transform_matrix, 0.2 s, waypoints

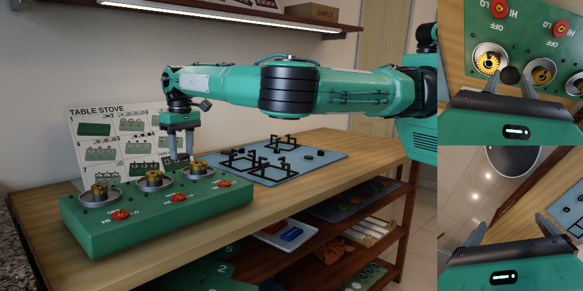R 341 -197 295, 0 0 -100, 28 96 0, 110. L 327 750 138, 0 -1 -100, -40 92 -1, 45. Base. Camera -522 961 381, 91 -35 -24, -36 -93 0
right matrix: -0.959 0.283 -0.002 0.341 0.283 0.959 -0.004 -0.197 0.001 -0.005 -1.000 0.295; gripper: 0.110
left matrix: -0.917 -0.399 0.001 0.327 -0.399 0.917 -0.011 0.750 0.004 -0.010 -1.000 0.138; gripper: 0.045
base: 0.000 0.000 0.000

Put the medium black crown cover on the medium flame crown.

right matrix: -0.959 0.283 -0.002 0.341 0.283 0.959 -0.003 -0.197 0.001 -0.004 -1.000 0.295
left matrix: -0.917 -0.400 -0.001 0.309 -0.400 0.917 -0.004 0.802 0.002 -0.003 -1.000 0.136; gripper: 0.035
